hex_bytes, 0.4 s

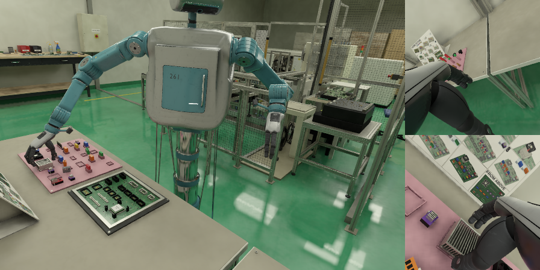R -698 588 1016, -1 100 -1, -67 -1 -74, 66, tips 15 6 125, 24 87 125, 7 88 125. L 274 392 863, 0 100 0, 20 0 98, 96, tips 15 12 123, 21 -106 124, 4 -106 125. Base. Camera 622, 2 38 93, 100 -6 0

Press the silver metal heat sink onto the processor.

8087FE8698008008004ED800800800800800800800800800800800800800800800000800800800800800800800800800800800800
